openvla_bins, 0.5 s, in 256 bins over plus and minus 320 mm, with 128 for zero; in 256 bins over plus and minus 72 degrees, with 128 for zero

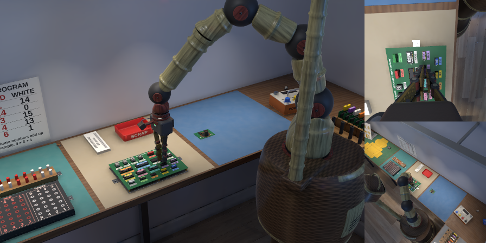R -75 139 1661, 3 87 49, 52 41 -75, 5. Base. Camera 990, -1 -87 -49

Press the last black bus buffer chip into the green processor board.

128 128 129 128 128 128 0 128 128 128
